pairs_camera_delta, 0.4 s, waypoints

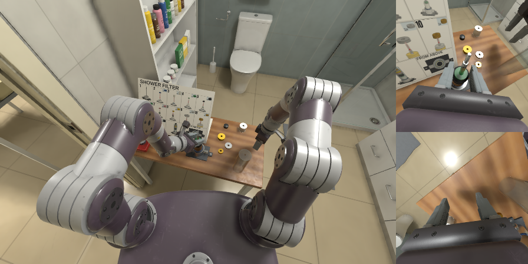R 319 56 835, 0 56 83, -64 64 -43, 64. L 0 32 787, 57 -11 81, 68 61 -40, 38. Base. Head 0 56. Camera 815, 0 -56 -83

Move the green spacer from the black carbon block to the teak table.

L: position x=-1 y=+4 z=+8 | head pan=+0.1 tilt=-0.1
